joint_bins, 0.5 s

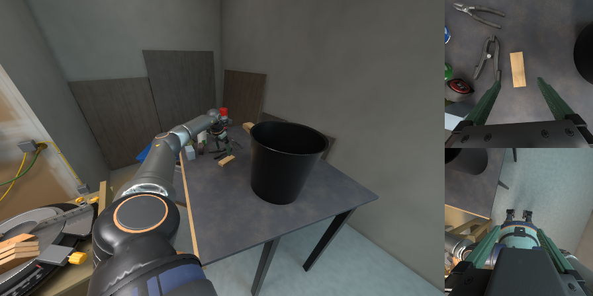R joints 158 -2 -105 54 -23 115 -116, 284 19 517, 0 0 -100, 0 -100 0, 80. L joints 70 72 -62 48 -97 76 -14, 470 663 100, 29 8 -95, 20 -98 -2, 80. Torso joints 389. Camera 88 76 552, 46 72 -53, 84 -54 0

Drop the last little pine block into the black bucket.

128 128 128 128 128 128 128 255 122 119 127 113 129 120 125 255 128
